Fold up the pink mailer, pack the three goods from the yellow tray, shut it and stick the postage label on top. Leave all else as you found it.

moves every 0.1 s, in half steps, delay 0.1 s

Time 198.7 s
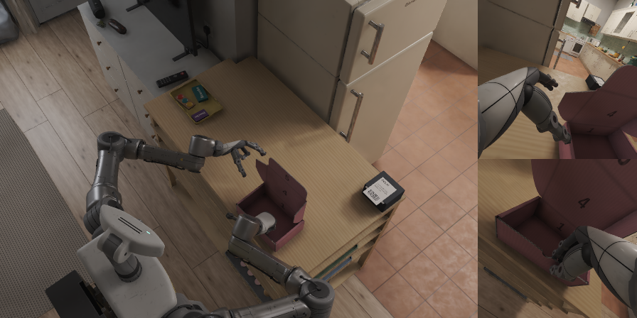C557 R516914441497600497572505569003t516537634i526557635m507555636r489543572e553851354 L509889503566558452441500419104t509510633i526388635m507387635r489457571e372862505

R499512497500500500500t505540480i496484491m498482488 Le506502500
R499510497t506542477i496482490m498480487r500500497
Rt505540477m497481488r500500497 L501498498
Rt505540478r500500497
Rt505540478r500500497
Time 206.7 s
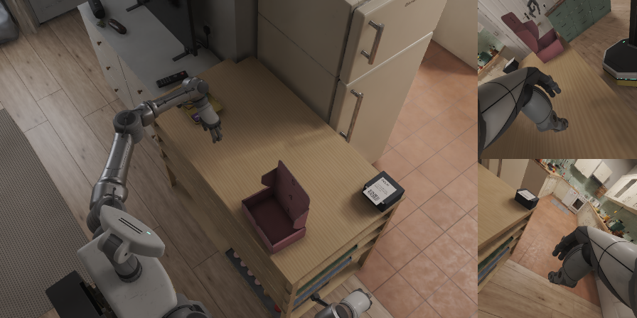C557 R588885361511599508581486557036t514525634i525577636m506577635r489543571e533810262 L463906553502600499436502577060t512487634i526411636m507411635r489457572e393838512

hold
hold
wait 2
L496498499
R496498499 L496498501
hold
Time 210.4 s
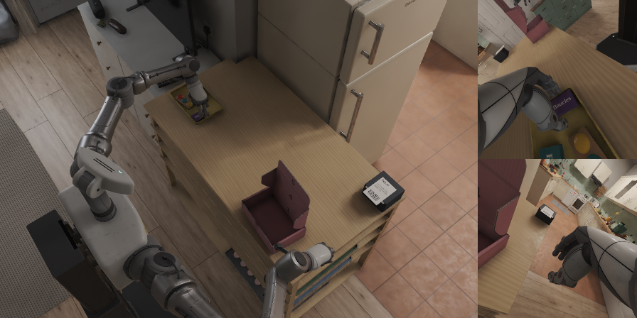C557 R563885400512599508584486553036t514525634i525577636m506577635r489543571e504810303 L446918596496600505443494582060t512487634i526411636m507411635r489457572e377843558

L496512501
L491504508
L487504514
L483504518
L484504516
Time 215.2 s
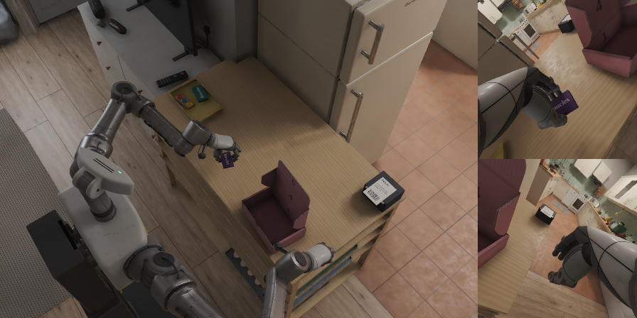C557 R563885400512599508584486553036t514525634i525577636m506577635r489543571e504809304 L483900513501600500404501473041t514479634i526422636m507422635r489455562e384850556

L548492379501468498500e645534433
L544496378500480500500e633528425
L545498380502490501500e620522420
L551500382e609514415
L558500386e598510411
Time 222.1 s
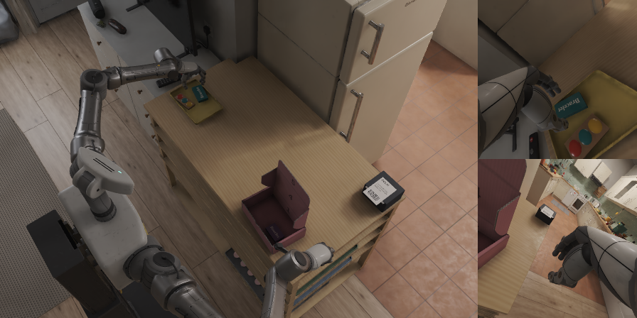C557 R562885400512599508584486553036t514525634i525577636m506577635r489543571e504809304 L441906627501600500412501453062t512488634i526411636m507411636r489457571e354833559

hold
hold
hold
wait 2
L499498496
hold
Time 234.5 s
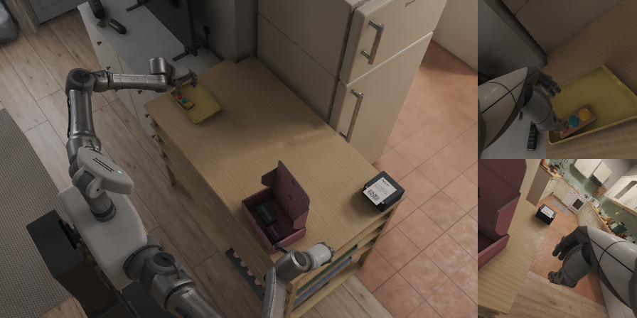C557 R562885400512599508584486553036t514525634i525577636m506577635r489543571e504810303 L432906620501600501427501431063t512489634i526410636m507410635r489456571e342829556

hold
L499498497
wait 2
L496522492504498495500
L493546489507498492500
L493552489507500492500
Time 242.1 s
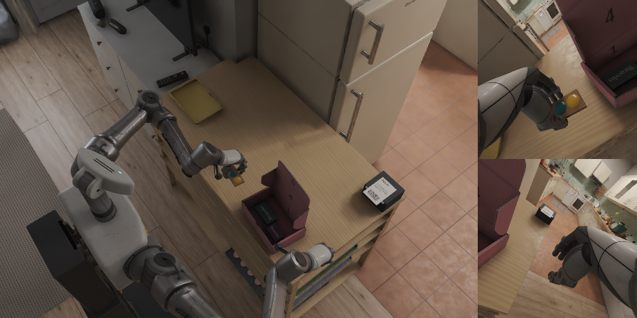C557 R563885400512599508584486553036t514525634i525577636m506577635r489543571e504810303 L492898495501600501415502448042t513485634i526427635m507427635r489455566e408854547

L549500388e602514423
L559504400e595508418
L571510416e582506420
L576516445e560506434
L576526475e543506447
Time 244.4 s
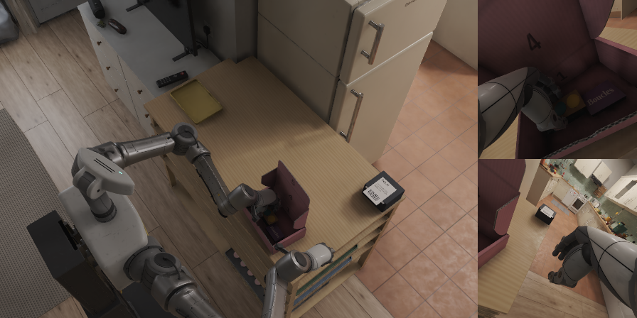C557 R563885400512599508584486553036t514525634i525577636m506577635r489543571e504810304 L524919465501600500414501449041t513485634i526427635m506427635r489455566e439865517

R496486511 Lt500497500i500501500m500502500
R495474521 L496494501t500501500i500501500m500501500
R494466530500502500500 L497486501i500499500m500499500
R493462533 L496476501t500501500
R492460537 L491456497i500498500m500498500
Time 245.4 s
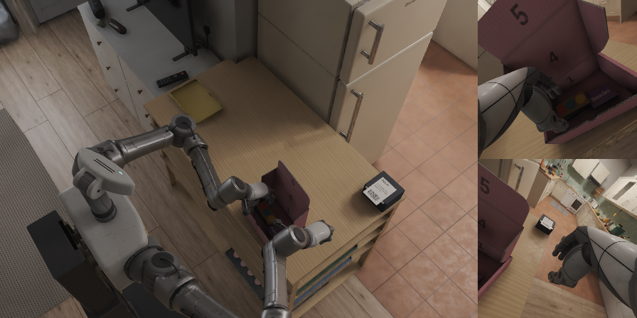C557 R561870415512599508585486551036t514525634i525577636m506577635r489543571e511810311 L514901464502600500414502449062t512491634i526413635m507413636r489456570e438858522

R495468545499500497500 L423484577502510501500e425488578
R497472546501502496500 L439494604500520500500t500498500e398478594
R499474546 L461498622501532498500t500497500e379474594
R500474544501500498500 L476500627501540496500t501497500e375468582
R500480538 L485500613501538496500
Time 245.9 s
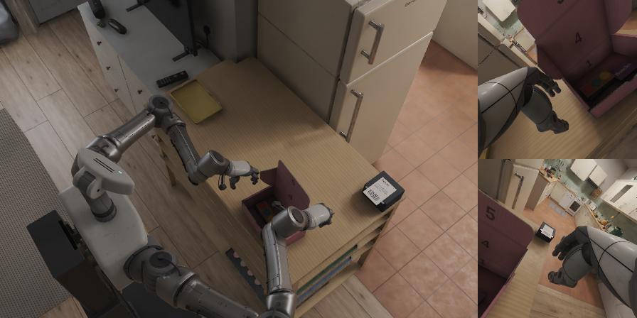C557 R562863427513599508585484550036t514525634i525577636m506577635r489543571e518811320 L499899489504600501406504466065t512491634i526410635m507409636r489456571e415854543

R500484532501500498500 L492498592501532496500
R499488521 L495496566501524496500
R498492512501500498500 L496498543501514498500
R498494506 L497500522501506498500
L497500509
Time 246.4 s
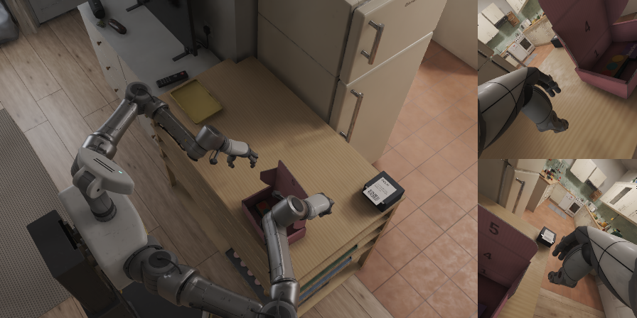C557 R562860434515599508585483550036t514525634i525577636m506577635r489543571e521812327 L497899509507600501401507489063t512489634i526410635m507409636r489456571e394847554

Re501496503 L497500501500502500500
hold
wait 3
R497498501
hold
hold
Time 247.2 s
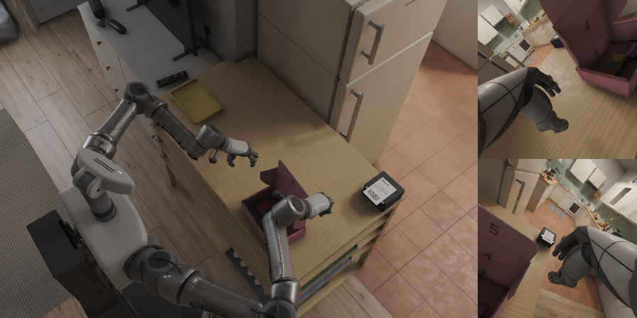C557 R562860434515599509585483550036t514525634i525577636m506577635r489543571e522811327 L497899509507600501401507490063t512489634i526410635m507409636r489456571e393847555

R496496501
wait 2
Lt501497500i500496500
Lt504475501i501482498m500489501r500501507
Lt509445494i502459489m500464499r498491536
Lt515423477i502449478m499442487r495447558
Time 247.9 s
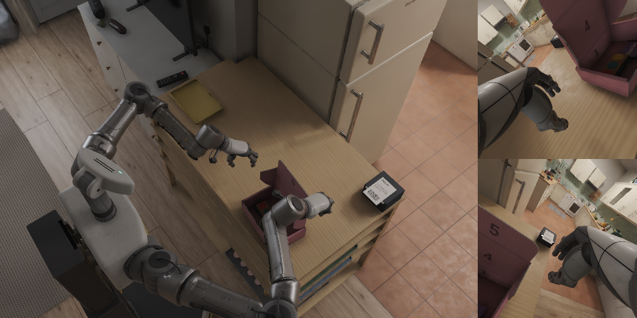C557 R562859434515599509585483550036t514525634i525577636m506577635r489543571e522811327 L497899509507600501401507490062t513484635i526405635m507407636r489457572e393847555

Lt514430467i502455472m498441476r492399536
Lt510457473i501476481m498461476r491396498
Lt504483487i501488489m499484487r498434475
Li500498498m500498498r500477482
Lt499502501i501506507m500524517r502505504
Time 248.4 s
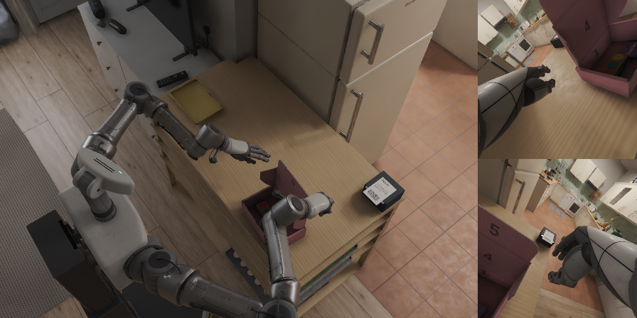C557 R562859434515599509585483550036t514525634i525577636m506577635r489543571e522811327 L497899509507600501401507490041t529400606i529347607m505338613r480349611e393847555

Lt499507499i502516514m500585519r504559524
Lt498512497i502529521m501614478r507606499
Li502523515m501591440r507601454
Lt498510500i501515509m501539438r505558437
Lt499506500i500508504
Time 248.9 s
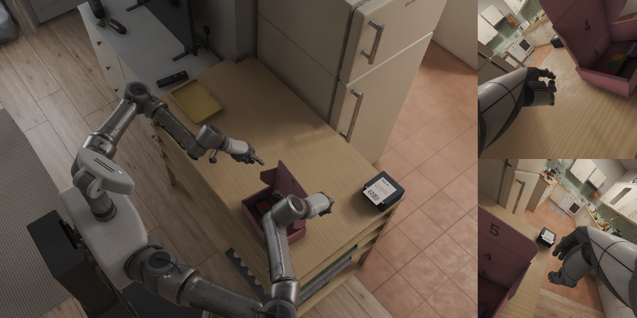C557 R562859434515599509585483550036t514525634i525577636m506577635r489543571e522811327 L497899509507600501401507490000t528409603i531372626m506452601r488447610e393847555

Lt500503499i499506503
Lt500502500m500499497r500499494
R487498521t500503500i500496500m500497500 L503492491491494497500i500502501m500500498r499499495
R466498556t501504501i500494500m500495500 L510478476475482492500t500501501m500500498
R453500581501500498500i500494500 L515472469464474488500t500501500
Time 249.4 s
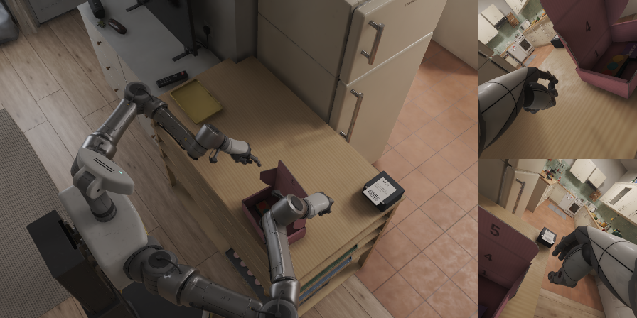C557 R561859436515599509585483550035t514525634i525576636m506576635r489543571e522811329 L498898508508600499401508488000t527414602i531381631m505457571r490460565e393847554

R450500584t501504500i500494500m500495500e533514589 L515474469462472487500
R450498584t501505500i500494500m500495500e529508590 L513478468464474488500
R448498584t501505500i500494500m500495500e525508595 L510482465465476486500
R453498577t501504500i500494500m500495500e518508589 L508490465465474486500
R462498563t501505500i500494500m500495500 L505496466464474488500e494562479
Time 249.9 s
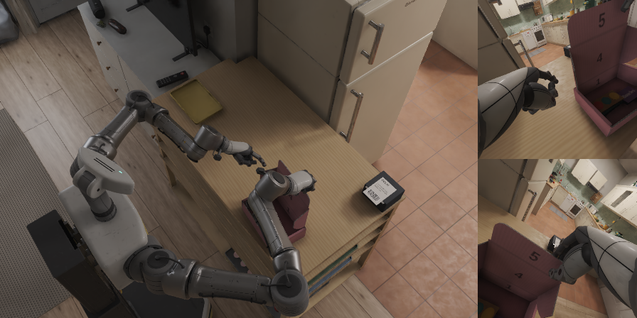C557 R549860458515598509585482550019t515532634i525566636m506568635r489543571e531814351 L503892498523592469408510461000t527415602i531381631m505457571r489460563e393858552

R476498540t501505500i500494500m500495500 L501498465464474488500e491566476
R489498515t501505500i500493500m500495500 L498498461465474486500e488576468
Rt501505500i500494499m500495500 L496500463468478487500e490572467
R499498497t501505500m500495500 L493500464475484492500
Rt501505500m500495500 L494500468487490495500
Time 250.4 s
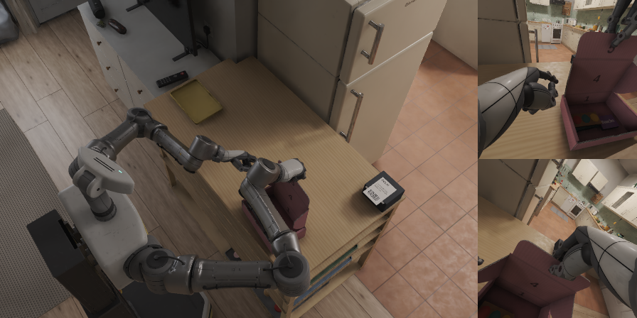C557 R544860468515598509585482550004t517539634i526557636m506561635r489543571e532815362 L504891488542575449421503439000t527415602i531381631m505457571r489460563e390876545

Rt500502499m500500499 L494500475494496498500
Rt501512495i498492497m500496497r500500498 L496500475
Rt502523490i496487495m499491494r500500497 L497498472
R496500499t503530486i495483493m499487493r500500497 L499498466
R496500499t503528487r500500497 L505498461
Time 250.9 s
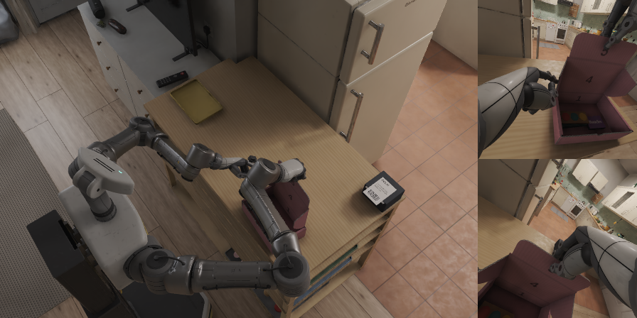C557 R544860468515598509585482550000t517542634i526556636m506557634r489543570e532815362 L504891480546570446424500435000t527415602i531381631m505457571r489460563e392883540

R499500497t503528487i497483492r500500497 L514498458
Rt502527488r500500497 L524498462
Rt502527488r500500497 L531498466e543500479
Rt502527487i502483492r500501497 L534500474e542496483
Rt501528487r500501497 L536498483i500502501e537496483
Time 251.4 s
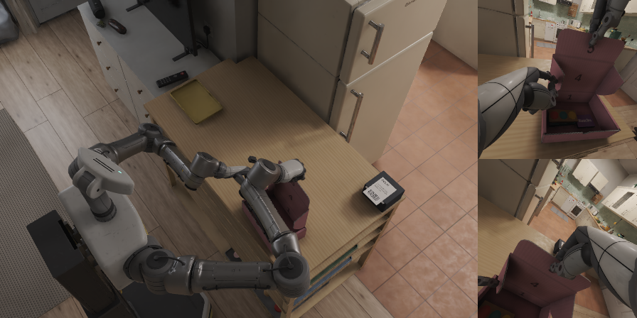C557 R544860468515598509584482550000t517543634i518556635m505556634r489544565e532815362 L509890470546570446424500435000t527415602i531380631m505457571r489460563e402886534

Rt501527487r500501497 L535498489e532494486
Rt501527487i494486494 L530498498i501501500
Rt501528487i492488494r500501498 L523500501
R496500501t501528487i492487494 L514500503
Rt501528487m500489494r500502499 L508498503i501498499
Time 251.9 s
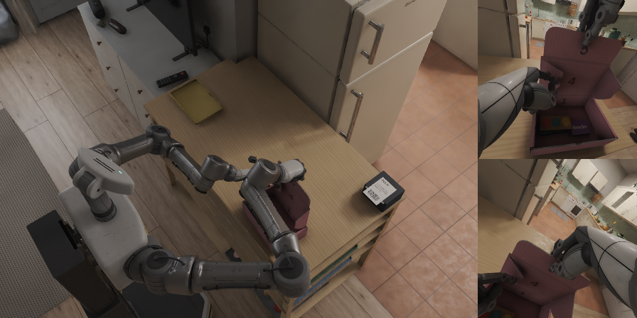C557 R544860468515598509585482550000t517542633i528555635m506556634r489545561e532815362 L518891468546570446424500435000t527415602i531384632m505457571r489460563e409885531

Rt501527488i495484493
Rt501527488 Li501497499
Rt501527488
Rt501527488
Rt500527488 Li501497499
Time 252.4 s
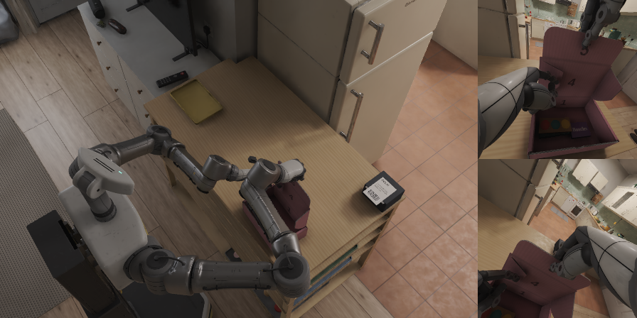C557 R544860468515598509585482550000t517543633i523556636m506557634r489547560e532815362 L519891468546570446424500435000t527415602i531383631m505457571r489460563e410884530

Rt500527488i498483492 Li501497499
Rt500527488 Li501496499
Rt500527488
Rt500527488i500482492 L497498501
Rt499527488 Li500497499
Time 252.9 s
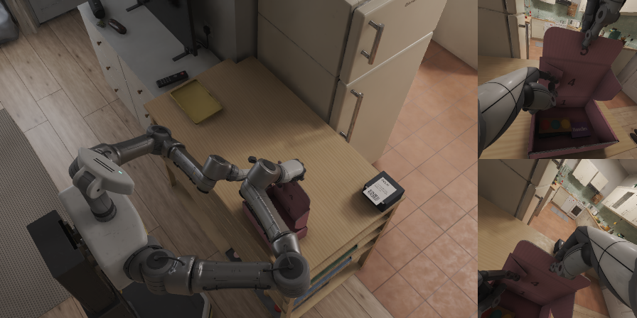C557 R544860468515598509584482551000t517543633i520556635m506556634r489547560e532815362 L519891468546570446424500435000t527415602i532382631m505457571r489460563e410884530

Rt499527488i500483492
Rt499527488i495486494
Rt499527487i495486493 L497498501
Rt499527488i500483492 L490498499
Rt499527488i496485493 L479498495
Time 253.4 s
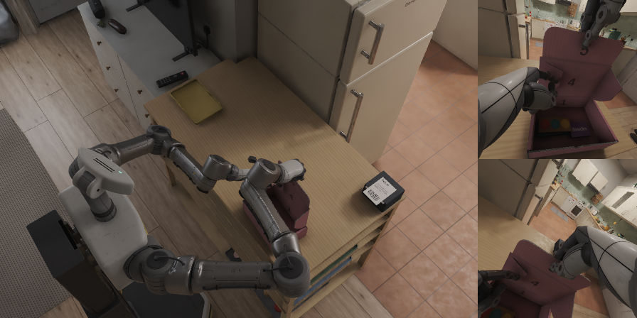C557 R544860468515598509585482550000t517543633i526556636m506556634r489547560e532815362 L519891468546570446424500435000t527415602i531381631m505457571r489460563e410884530

Rt498526488i497484492 L460498501
Rt498526488i499482492 L446498511i500498499
Rt498526488i499483492 L442498527i500498499e447496531
Rt498526488i500482492 L449500544e441488537
Rt497526488i497484493 L459500564i500502500e435480541
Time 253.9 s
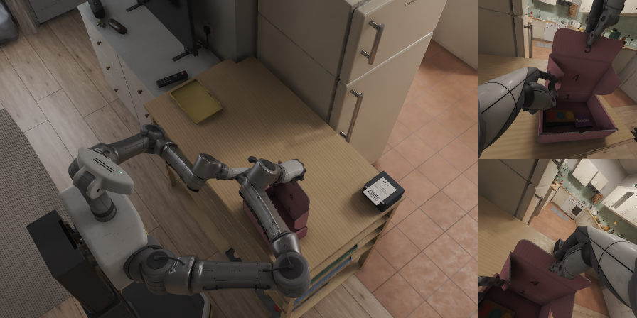C557 R544860468515598509585482550000t517543633i524556635m506556634r489547560e532815362 L508890470546570446424500435000t527415602i531379630m505457571r489460563e401886534

Rt497526488 L469502578502504501500i500503501e432472545
Rt497526488i496486494 L484512577510520497500e437456548
Rt497526488i498483492 L501522572516536495500e449438550
Rt497526488 L513532574522550493500e470414551
Rt497526488i497485493 L519536576527558490500e493388551
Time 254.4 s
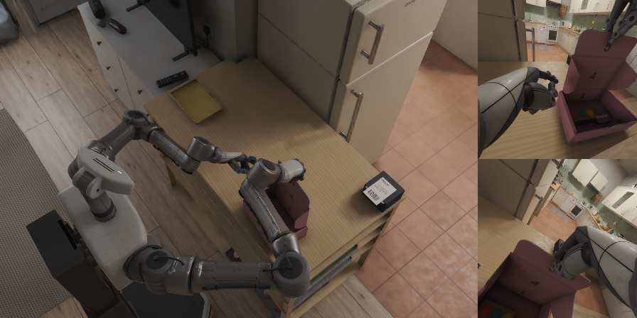C557 R544860468515598509585482550000t517543633i525556636m506556634r489547560e532815362 L502894489540573445416505447000t527415602i531381631m505457571r489460563e384876547

Rt497527488i494489495m499490495 L524532565525556489500
Rt497528487 L528526549522550491500
Rt497527488i495488494 L528522535520544492500
Rt497527488i496485493 L525514525515532494500
Rt497526488 L524510523513520494500
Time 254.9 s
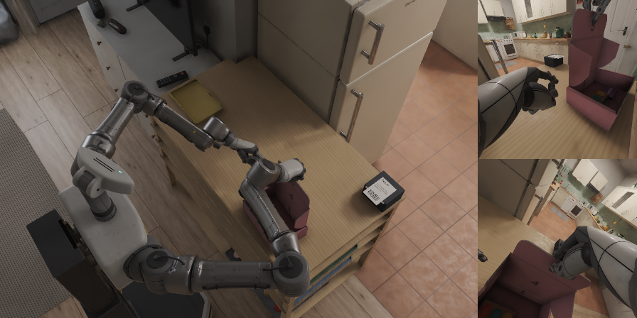C557 R544860468515598509585482550000t517543633i525556636m505556634r489547560e532815362 L508903504519582446402520496000t527415602i531381631m505457571r489460563e393842555

Rt496526488 L518506523514516496500e608370448
Rt496526488i497484493 L512504521513520498500e579430453
Rt496526488 L508512513511522499500e567466457
Rt496526488i498483492 L519516513514528496500e572492455
Rt495526488 L541522510522542493500e584522446
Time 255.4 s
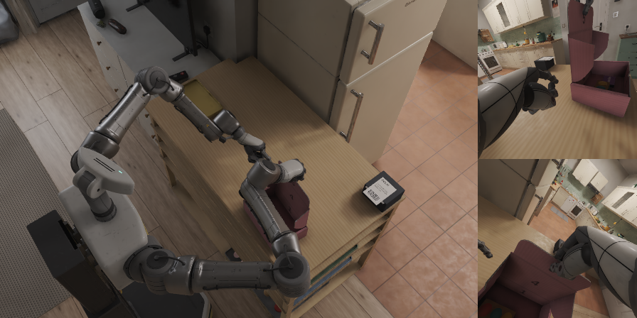C557 R544860468515598509585482550000t517542633i522556635m505556634r489547560e532815362 L513906511513587452404524518000t527415602i531381631m505457571r489460563e416813545

Rt495526488i499482491 L557528500526556492500e591554436
Rt495526488 L567528476529562491500e594582428
Rt494526488i499483492e501502504 L571526452527560490500e586598420
Rt494527488i495489495m501491495 L569518435524552491500e578606413
Rt495527488i496488495 L558514429522542493500e564604410
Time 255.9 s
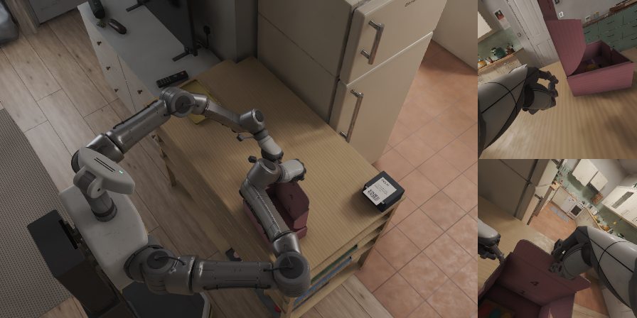C557 R544860468515598509585482550000t517542633i527555635m505555634r489547560e532815362 L529914508500596471428521567000t527415602i531381631m505457571r489460563e439827527

Rt494527488i499482492 L543510430515530493500e544586420
Rt494526488i497485493 L526506437508516494500e528562444
Rt494526488i495487494 L511504449e512534470
Rt494526488i495488495 L501502460500500500500e503518484
Rt494526488i497486493 L498498474
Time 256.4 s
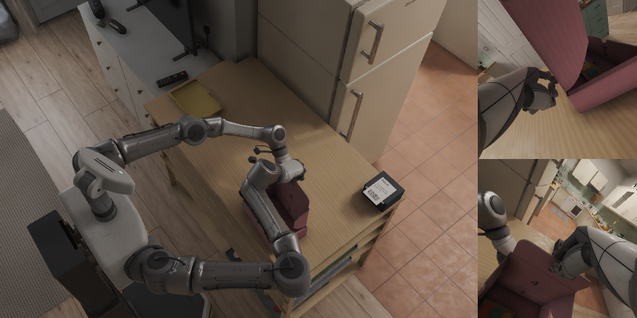C557 R544860468515598509585482550000t517542633i525555635m507556634r489547560e532815362 L540917491498598483448514584000t527415602i531381631m505457571r489460563e449843511

Rt494526488i497485493 L497498484
Rt494526489i496486494 L496498492
Rt494526488i495488495
Rt494526489
Rt494526488i495487494
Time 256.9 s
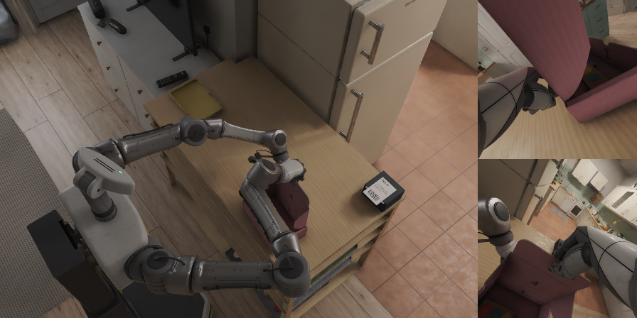C557 R544860468515598509585482550000t517542633i527556636m507556634r489547560e532815362 L541918486498598483448514584000t527415602i531381631m505457571r489460563e450843510

Rt494526489 L494496498
Rt494526489i495486494
Rt494526489i496485493
Rt494526489 L494498500
Rt493525489i497484493
Rt493525489 L492498499
Rt493525488
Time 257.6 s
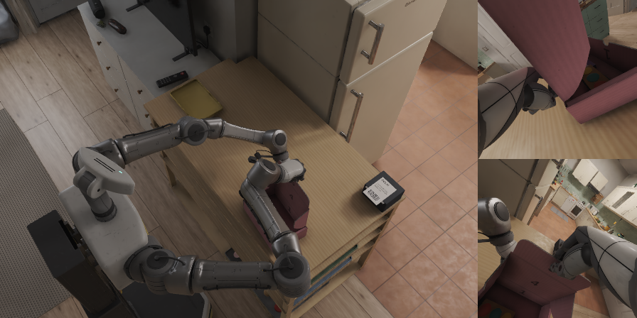C557 R544860468515598509585482550000t517542633i525556636m507556634r489547560e532815362 L540918486498598483448514584000t527415602i531381631m505457571r489460563e450843511

Rt493525488
Rt493525488i496485493 L494498500
Rt493525489
Rt492524489m499491495
R494498498505502491500t492520492i498486494m499493497
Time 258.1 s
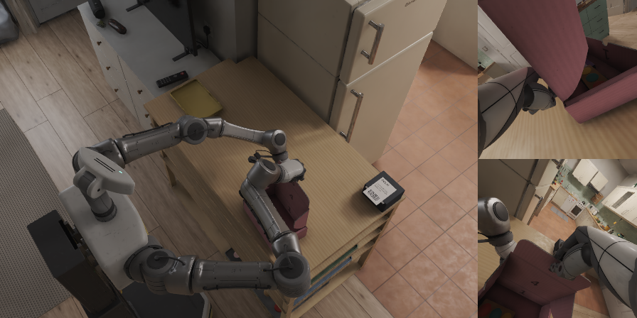C557 R544860468515598509585482550000t517542633i524556635m507556634r489547560e532815362 L540918486498598483448514584000t527415602i531381631m505457571r489460563e450843511

R489498494510502482500t493518493i499487494m499494497
R482500492515500475500t493517494i499488495m500495498 L494496498
R475502487518500472500t493516494i498490496
R469506485519500468500t494516494i497492496
R467510485520500467500t494515494m499495497
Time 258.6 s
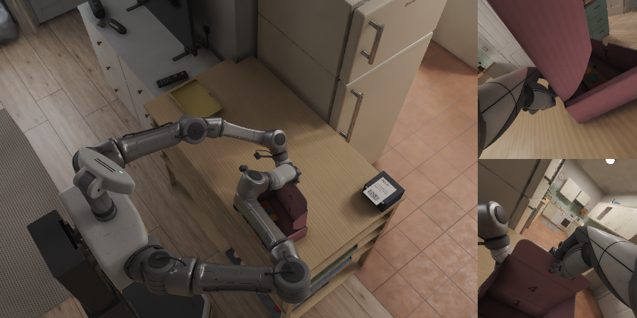C557 R541860466534592520579460546000t517542633i526556636m507557635r489547560e532820360 L540917486498598483448514584000t527415602i531381631m505457571r489460563e450842512

R465516484521500463500t494514495i497491496
R465522484525500458500t494513495i498490496e500566506 Le503514492
R465528484526500454500t494512496i498489496e499574508
R467534485526500454500t494511496e497576516
R471542486526500454500t494511497
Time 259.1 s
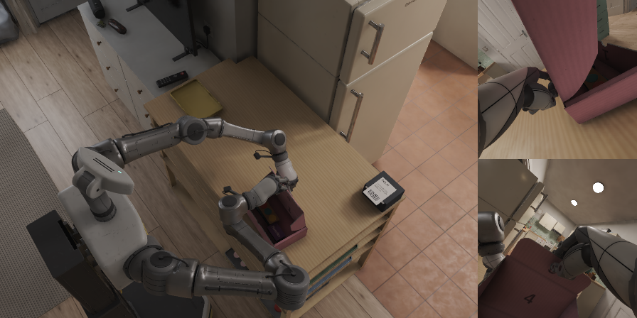C557 R533863462565566538557424533000t518544633i527558636m506558635r489547560e533836360 L540917486498598483448514584000t527415602i531381631m505457571r489460563e450843511

R476548490526498454500t501514495i496489496
R481548494525498458500t501513496m500492496e480596504
R485546495522500461500t501512496e474600495
R490540499518500466500t501512496e472586495
R497534503516500472500t501512495e476568496
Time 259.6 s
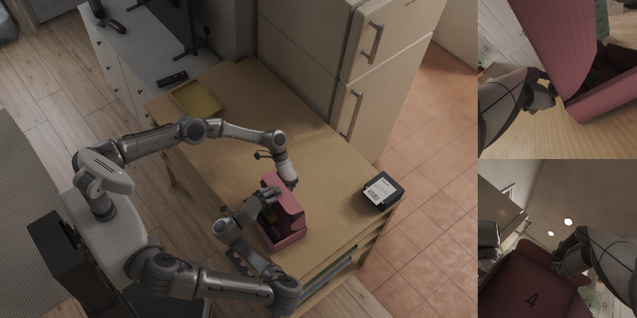C557 R528871459583525549522403512000t518545633i527559637m507560635r489547560e529859362 L540918486498598483448514584000t527415602i531381631m505457571r489460563e450843511

R501530504513500475500t501513495e479556495
R501524504512500479500t501513495e479548495
R502522505510500484500t501513495e482538498
R504518506506500487500t501513495e485530499
R504512506503500492500t501514495
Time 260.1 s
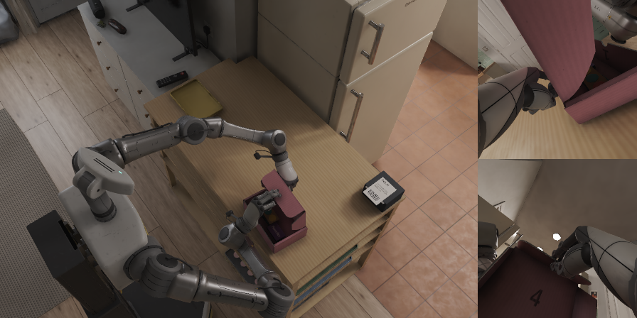C557 R529876459586502550502400500000t518544633i527559637m507559635r489547560e523873361 L540918486498598483448514584000t527415602i531381631m505457571r489460563e450843511

Rt501514495m499492497
Rt501514494
Rt501515494i497489496m499493497
Rt501513495i498490497m500494497
R499492502495500509500t500505498i499496499m500497499e498504489
R501478503490500518500t500499500i500500499m501500500e495506477
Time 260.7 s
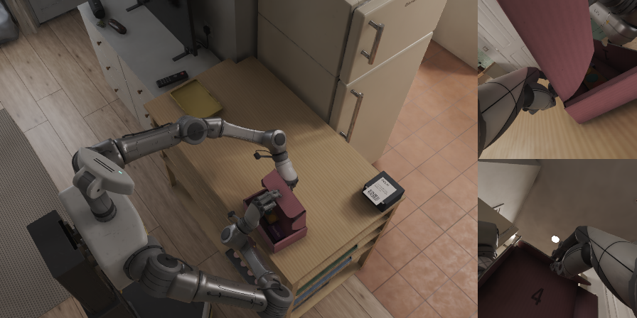C557 R530877460586500550500400500000t517544634i527559637m507559635r489547560e522875361 L540918486498598483448514584000t527415602i531381631m505457571r489460563e449843511

R499470502486500523500i499501500m500501500e498498476
R497468501485500525500i500501500m500501500e505486485
R497466501485500526500t500499500i500501500m499501500e510478491
R497464501481500530500t500497500i500502499m500502499e511474493
R496462501481500532500t499494500i500508499m500506499r500499502e514470496
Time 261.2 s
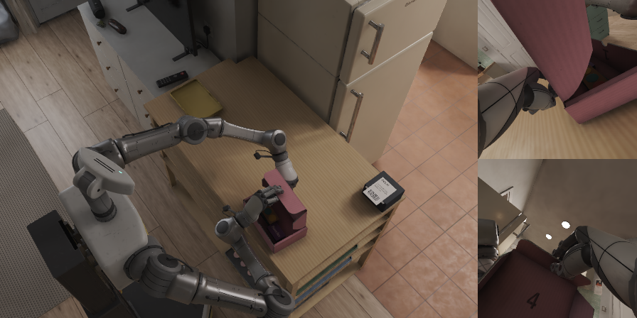C557 R531870460583527549523404513003t517542634i527561637m507562636r489547560e522873356 L540918486498598483448514584000t527415602i531381631m505457571r489460563e449843512

R496460501481500530500t498490500i499510498m500509499r500498506
R498458499484500528500t498488500i499511499m500511500r500497507
R499456497485500525500t498487501i499509500m500511501r500498507
R501458498486500523500t498488501i500509501m500511501r500499505
R501458498486500523500t498488500i500510500m500511500r500500504e518454510
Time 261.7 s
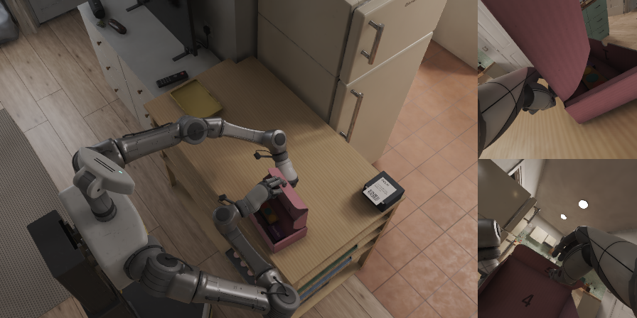C557 R530861460572556542548417528031t515527634i526575635m507575635r489544568e526865356 L540918486498598483448514584000t527415602i531381631m505457571r489460563e449843511

R505460504485500525500t498489500i500511500m500511500
R511462510485500525500t498488500i500511500m500511500
R518468515485500526500t498489500i500511500m500511500
R524474517482500528500m500506500
R531484521481500530500m500503500e512448515
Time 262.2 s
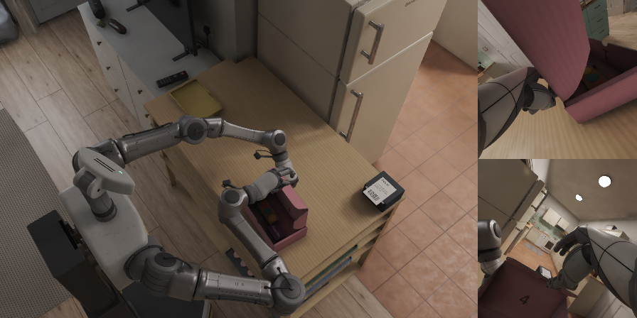C557 R534853461555577533566436539065t512510634i526591636m507592635r489544571e530853359 L540918486498598483448514584000t527415602i531381631m505457571r489460563e449843512

R534496524481500532500e511446510
R536504525480500533500e507456515
R538508526480500535500e506468521
R535514522479500537500e504478525
R532520519479500537500e503484528
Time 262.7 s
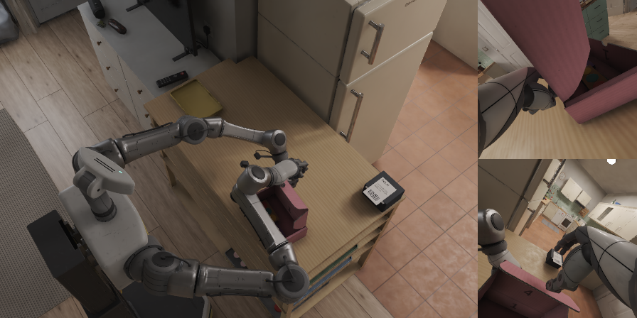C557 R543855467527595516582469548069t512508634i526593635m507594635r489544571e533840364 L540918486498598483448514584000t527415602i531381631m505457571r489460563e449843512

R524522517481500532500e502488532
R514520513485500526500e501490528
R508514507489500520500e500494523
R501508503494500511500
R497504501
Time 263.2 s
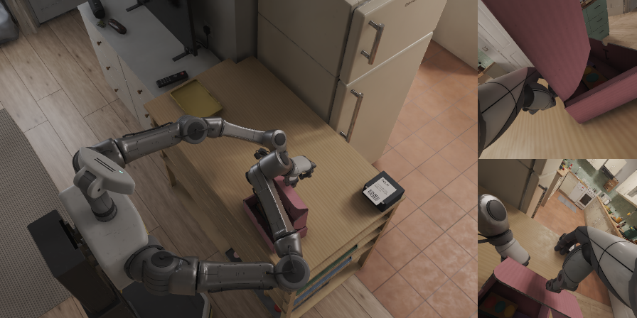C557 R548860470501600501586498551069t512508634i526593635m507594635r489544571e533836370 L540918486498598483448514584000t527415602i531381631m505457571r489460563e449842512

R496500501499502502500
hold
hold
R485510493
R472522484
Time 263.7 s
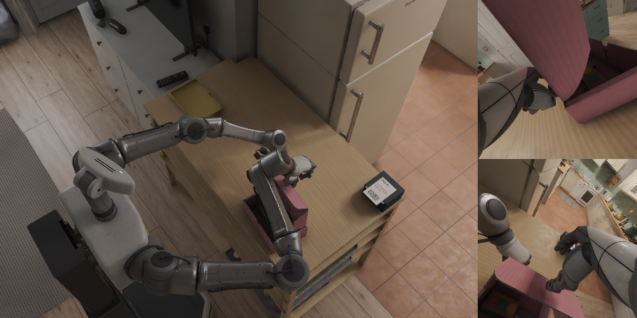C557 R547861470500600501586500550069t512508634i526593635m507594635r489544571e533836371 L540918486498598483448514584000t527415602i531381631m505457571r489460563e449842512

R462526476497500501500
R454528474496500507500
R450532474492500512500
R448534472491500514500t500500499
R446544471490500518500
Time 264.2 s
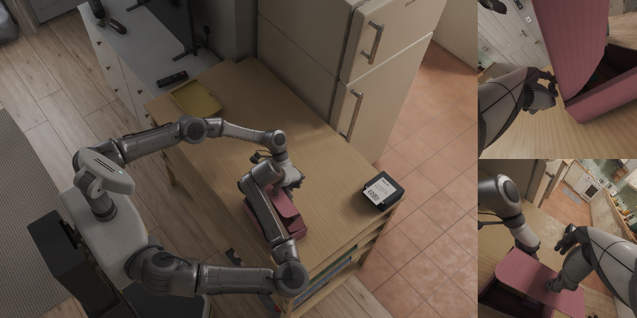C557 R536869463494600497586507550068t512509634i526593635m507594635r489544571e533841367 L540918486498598483448514584000t527415602i531381631m505457571r489460563e449843512

R448552472490500518500
R453552476
R459548478498500499500t500499500
R465542480506500487500
R470536483514500477500
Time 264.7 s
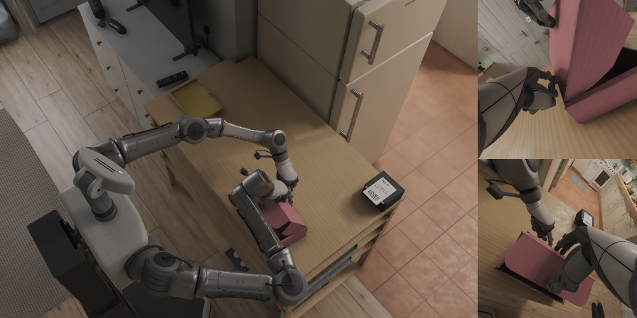C557 R524883456487599492586515549069t512508633i526593635m507594635r489544571e531848363 L540918486498598483448514584000t527415602i531381631m505457571r489460563e449843512

R478532490515500475500t500499501e491534478
R489528496512500477500
R494524498512500479500
R497524501510500482500t500502500
R503522503509500486500
